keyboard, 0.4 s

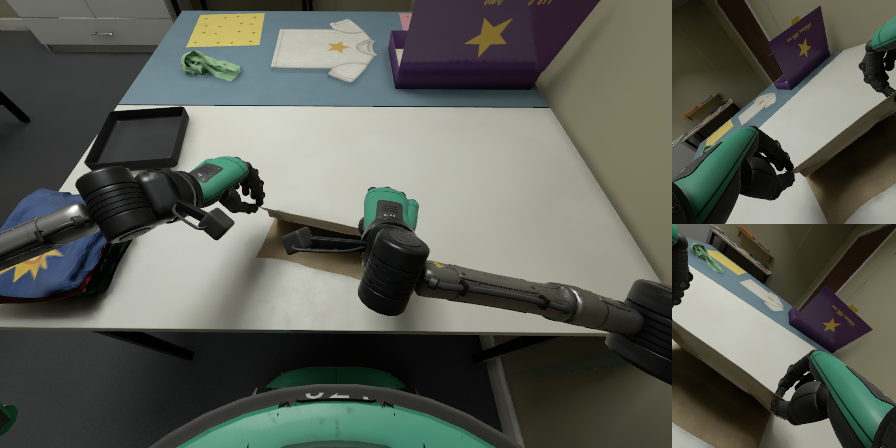R 61 413 258, 2 97 25, 19 -25 95, 13, tips 16 33 126, 20 45 119, 4 77 126, -13 76 122, -27 78 109. L -145 406 304, 17 97 18, -35 24 -91, 2, tips 16 -40 124, 21 -52 124, 4 -62 125, -13 -63 122, -27 -65 109. Base. Head 0 51. Camera 1298, 0 84 54, 100 0 0

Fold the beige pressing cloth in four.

R> a3 f15 s14 i3 l1 x13 L> a4 f18 s15 i3 l1 x2
